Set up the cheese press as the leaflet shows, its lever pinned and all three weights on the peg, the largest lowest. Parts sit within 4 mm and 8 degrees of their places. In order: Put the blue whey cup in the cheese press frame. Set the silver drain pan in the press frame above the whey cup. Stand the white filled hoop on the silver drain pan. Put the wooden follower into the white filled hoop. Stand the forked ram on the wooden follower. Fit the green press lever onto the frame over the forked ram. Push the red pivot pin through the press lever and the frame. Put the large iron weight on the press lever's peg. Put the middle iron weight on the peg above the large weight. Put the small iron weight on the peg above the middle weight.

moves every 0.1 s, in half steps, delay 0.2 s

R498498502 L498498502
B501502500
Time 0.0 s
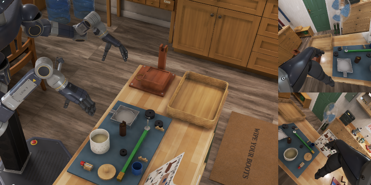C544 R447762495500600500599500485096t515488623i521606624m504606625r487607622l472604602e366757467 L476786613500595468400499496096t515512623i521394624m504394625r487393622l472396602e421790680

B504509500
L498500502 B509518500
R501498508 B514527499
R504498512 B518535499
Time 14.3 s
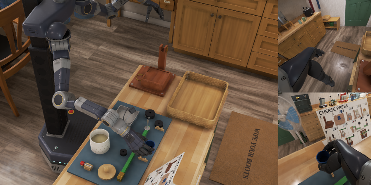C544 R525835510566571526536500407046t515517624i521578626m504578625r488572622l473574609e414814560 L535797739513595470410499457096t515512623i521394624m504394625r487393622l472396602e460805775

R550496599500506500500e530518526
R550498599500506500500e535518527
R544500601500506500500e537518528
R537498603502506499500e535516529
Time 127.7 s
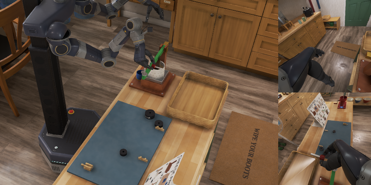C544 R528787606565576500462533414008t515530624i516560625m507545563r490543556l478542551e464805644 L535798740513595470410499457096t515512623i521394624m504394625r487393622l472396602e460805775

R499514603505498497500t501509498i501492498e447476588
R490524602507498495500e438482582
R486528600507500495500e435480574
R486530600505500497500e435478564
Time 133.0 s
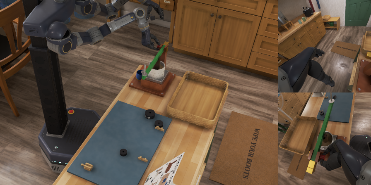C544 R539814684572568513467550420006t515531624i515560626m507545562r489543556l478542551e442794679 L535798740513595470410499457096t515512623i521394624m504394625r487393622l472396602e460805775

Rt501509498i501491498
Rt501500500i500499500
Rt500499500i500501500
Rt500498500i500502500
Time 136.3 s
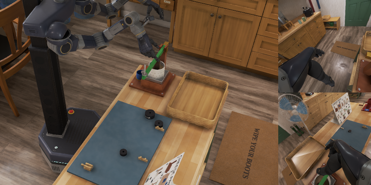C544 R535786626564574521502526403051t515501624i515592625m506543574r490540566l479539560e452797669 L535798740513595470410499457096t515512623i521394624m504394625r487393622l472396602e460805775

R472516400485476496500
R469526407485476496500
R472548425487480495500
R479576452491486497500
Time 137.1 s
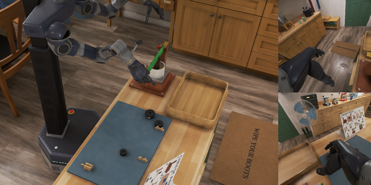C544 R525804592561575526532506405051t515501624i515592625m506543574r490540566l479539560e452814654 L535798740513595470410499457096t515512623i521394624m504394625r487393622l472396602e460805775

R486602480496494498500
R486602480496494498500
R486600480496494498500
R486598480496494498500
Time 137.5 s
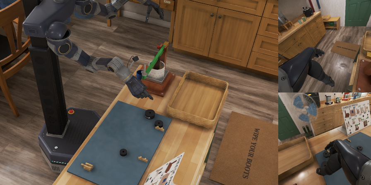C544 R523826588561575527537503407051t515501624i515592625m506543574r490540566l479539560e438827650 L535798740513595470410499457096t515512623i521394624m504394625r487393622l472396602e460805775

R493586486e448528475
R501568494500498500500e471514486
R506542501e485506493
R501518502e494502499
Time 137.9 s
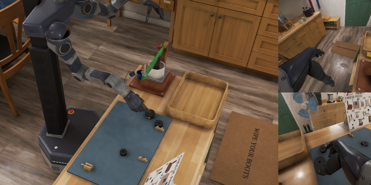C544 R521847584561575527540500409051t515501624i515592625m506543574r490540566l479539560e423837643 L535798740513595470410499457096t515512623i521394624m504394625r487393622l472396602e460805775

Re499500503
hold
hold
R499498498
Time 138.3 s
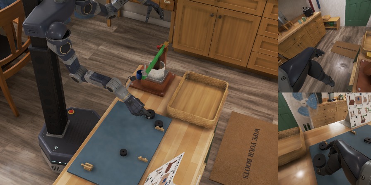C544 R521853584561575528541500409051t515501624i515592625m506543574r490540566l479539560e421838642 L535798740513595470410499457096t515512623i521394624m504394625r487393622l472396602e460805775

hold
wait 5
R498500501
hold
R499500498
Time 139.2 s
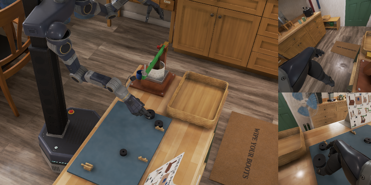C544 R522853584561575528541501409051t515501624i515592625m506543574r490540566l479539560e421837642 L535798740513595470410499457096t515512623i521394624m504394625r487393622l472396602e460805775

R498500497499500498500
R499502498
R504512502
R512524506
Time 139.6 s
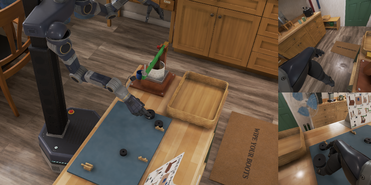C544 R522853584561574527541500409051t515501624i515592625m506543574r490540566l479539560e421838642 L535798740513595470410499457096t515512623i521394624m504394625r487393622l472396602e460805775

R515530507
R515530507
R511526505
R508520504
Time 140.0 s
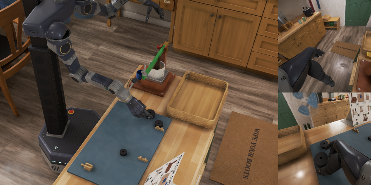C544 R525858585561574527541500409051t515501624i515592625m506543574r490540566l479539560e421838642 L535798740513595470410499457096t515512623i521394624m504394625r487393622l472396602e460805775

R504512502
hold
hold
hold
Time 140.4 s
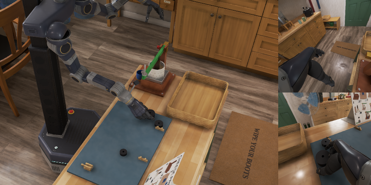C544 R527862586561574527541500409051t515501624i515592625m506543574r490540566l479539560e421837642 L535798740513595470410499457096t515512623i521394624m504394625r487393622l472396602e460805775

hold
Rt500506500i500495500
hold
Rt500505500i500495500
Rt500505500i500495500
Rt500505500i500495500
Ri500495500
Rt500504500i500495500
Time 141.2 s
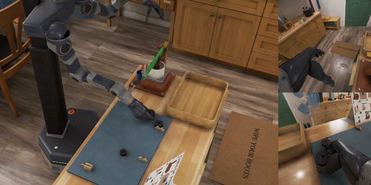C544 R527862586561574527541500409042t515508624i515585625m506543574r490540566l479539560e421837642 L535798740513595470410499457096t515512623i521394624m504394625r487393622l472396602e460805775

Rt500503500i500499500
Rt500499500
Rt501509499i501489499m500500499r500500499l500500499
Rt501521497i502478497m500500497r500500497l501500497
Rt502529495i503471494
Rm500500497r500500497l501501497
Rt502530494i503470493m500500497r500500497l501501497
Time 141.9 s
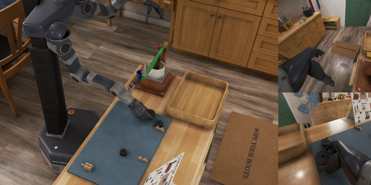C544 R526862586561574527541500409034t515513624i515580625m506543573r490540565l479539558e421837642 L535798740513595470410499457096t515512623i521394624m504394625r487393622l472396602e460805775

R497498499m500500497
R497494499m500500497r500500497l500500498
R497480499
R499456498m500500497r500501497l500500498
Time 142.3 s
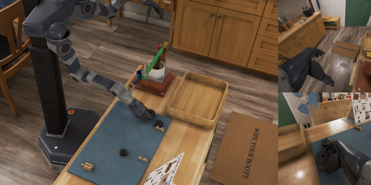C544 R526862586561574527541500409033t515514624i514580625m506543569r490540561l479540555e421837642 L535798740513595470410499457096t515512623i521394624m504394625r487393622l472396602e460805775

R499442498
R496440498m500500497l500501498
R496456498
R497478499m500501498r500501499l500501499
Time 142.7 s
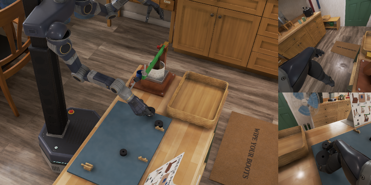C544 R527855586561574527541500409033t513514624i514579625m506544566r490541558l479540553e424836643 L535798740513595470410499457096t515512623i521394624m504394625r487393622l472396602e460805775

hold
hold
Rt504530493r499501499l500501500
hold
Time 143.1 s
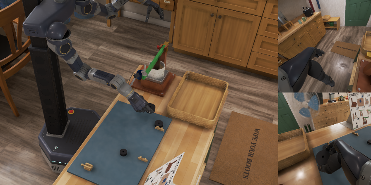C544 R526850586561575527541500409033t513514624i514579625m506544563r490541557l478541551e426835644 L535798740513595470410499457096t515512623i521394624m504394625r487393622l472396602e460805775

hold
R495468503e515490511
R494434509e529482521
R496408515501500497500e542474525
R494396516e550466526
R494390516
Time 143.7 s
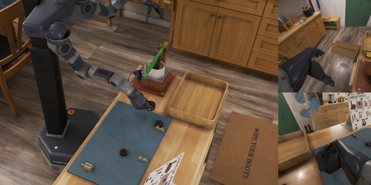C544 R526843587561574527541500409033t514514624i514580625m506544563r490542556l478542551e428833646 L535798739513595470410499457096t515512623i521394624m504394625r487393622l472396602e460805775

R493388515
R493388515
R493390515
R491390516
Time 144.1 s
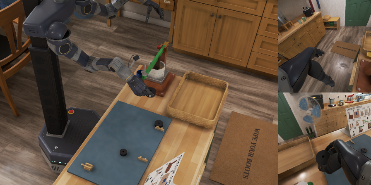C544 R526820591562574527541500409033t514514624i514580625m506544563r490542556l478542551e440825652 L535798740513595470410499457096t515512623i521394624m504394625r487393622l472396602e460805775

R491390518e557430519
R487398531502500499500e543434524
R483412546e523448526
R471442567503498498500e489476537
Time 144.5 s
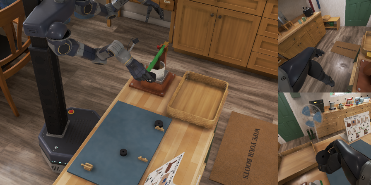C544 R524796595562574527541500409033t514514624i514580625m506544563r490542556l478542551e453812655 L535798740513595470410499457096t515512623i521394624m504394625r487393622l472396602e460805775

R463472579e462502543
R469508561
R483528531502500499500
R493524507
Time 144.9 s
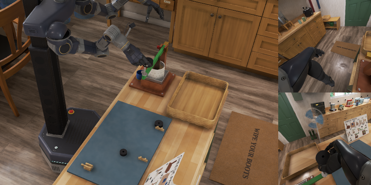C544 R519784609562573529541501409033t514514624i514580625m506544563r490542556l478542551e452806663 L535798740513595470410499457096t515512623i521394624m504394625r487393622l472396602e459805775

hold
hold
hold
hold
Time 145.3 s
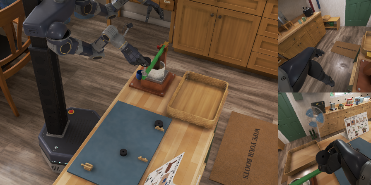C544 R517788613563572529541501409033t514514624i514580625m506544563r490542556l478542551e446811664 L535798740513595470410499457096t515512623i521394624m504394625r487393622l472396602e460805775

R496498498
hold
R496502498
R496506501499500498500
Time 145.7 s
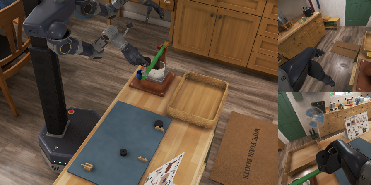C544 R517788614563572529541501409033t514514624i514580625m506544563r490542556l478542551e446811664 L535798740513595470410499457096t515512623i521394624m504394625r487393622l472396602e460805775

R496506501
R496504498
R496504498
R496508498
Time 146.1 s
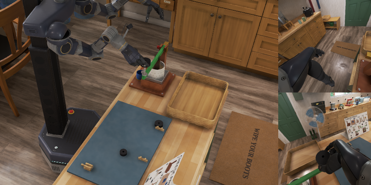C544 R517790614563572529541500409033t514514624i514580625m506544563r490542556l478542551e444812664 L535798740513595470410499457096t515512623i521394624m504394625r487393622l472396602e460805775

R496518498
R497530499
R496538498
R496538498
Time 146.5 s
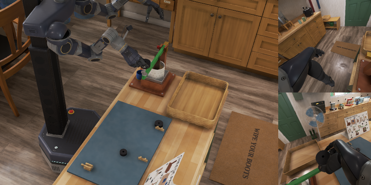C544 R517792614563572529541500409033t514514624i514580625m506544563r490542556l478542551e442815663 L535798740513595470410499457096t515512623i521394624m504394625r487393622l472396602e460805775

R496536498
R496536498
R497534499
R496528498
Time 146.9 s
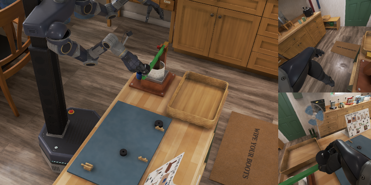C544 R517801614563572529541500409033t514514624i514580625m506544563r490542556l478542551e435822661 L535798740513595470410499457096t515512623i521394624m504394625r487393622l472396602e460805775

R496514498
hold
hold
hold
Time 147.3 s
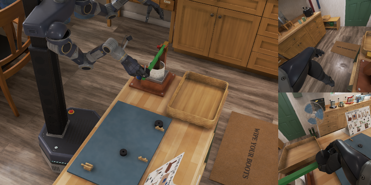C544 R517807614563572529541500409033t515514624i514580625m506544563r490542556l478542551e430826658 L535798740513595470410499457096t515512623i521394624m504394625r487393622l472396602e460805775

hold
R499502498t500515498i502484498
Rt499500500i500499500
R497502499t500499500i500501500
Rt500498500i500502500
Rt500497500i500503500
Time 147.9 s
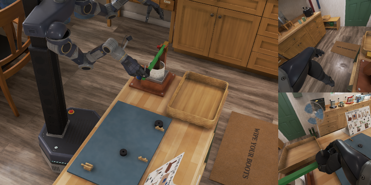C544 R517807614563572529541500409035t515513624i514581625m506544563r490542556l478542551e430826658 L535798740513595470410499457096t515512623i521394624m504394625r487393622l472396602e460805775

Rt500491500i500507500m500499503r500499502l500499501
Ri501509500m500500506r501497503l501498505
Rt500495500i501504500m500499507r500499506l500499503
Rm500500506r500499504l501498503
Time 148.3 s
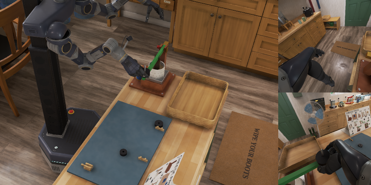C544 R517808614563572529541500409044t515507625i514587625m506544565r490541557l478541552e430827658 L535798740513595470410499457096t515512623i521394624m504394625r487393622l472396602e460805775

Rm500500505r500500503l501498503
Rr500500502
Rm500500502r500500502
Rr500500502l500500502
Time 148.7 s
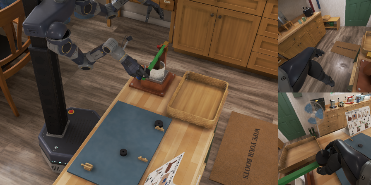C544 R517808614563572529541500409048t515504624i515590625m506544573r490540562l479539557e430827658 L535798740513595470410499457096t515512623i521394624m504394625r487393622l472396602e460805775

Rr500500502
Rr500500502
R491486494t500502500i500497500l500501501
R478460489t501509500i501490500m500500499r500501499l500501499e527474518
R466438482t500503500i500497500m500500501r500501500l500501500
R459428480i500502500m500500501r500500501
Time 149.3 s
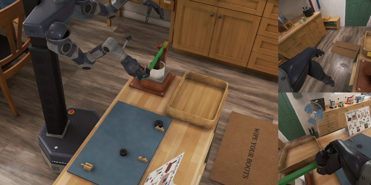C544 R516806613563572529541500409046t515505624i515588625m506544574r490540566l478539559e431826658 L535798740513595470410499457096t515512623i521394624m504394625r487393622l472396602e460805775

R479428473499492503500t500497500
R518434463496482508500
R551450450494474512500
R568474440492468513500
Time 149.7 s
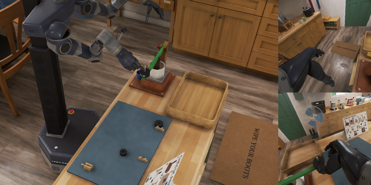C544 R511790609561573531545500410043t515507625i515587625m506544575r490540566l478539559e444815662 L535798740513595470410499457096t515512623i521394624m504394625r487393622l472396602e460805775

R565510440491468511500
R551552443491474508500
R535580449495480506500e505524462
R527594455496484505500
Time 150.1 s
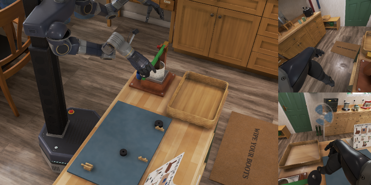C544 R525789596545581538564500423044t515506625i515587625m506544575r490540566l478539559e464801650 L535798740513595470410499457096t515512623i521394624m504394625r487393622l472396602e460805775

R524600457493486505500
R522604455493486505500
R520604455495486503500
R517602454495486503500e490530465
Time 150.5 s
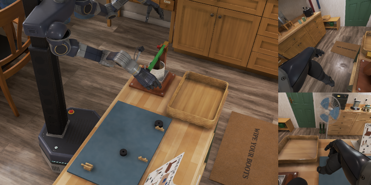C544 R531809587536585539573500432044t515506625i515587625m506544575r490540566l478539559e464807642 L535798740513595470410499457096t515512623i521394624m504394625r487393622l472396602e459805775

R515600451493486505500e494524463
R513600449493486505500e494522456
R513598449492486503500e494518453
R511596449494486502500e496514452
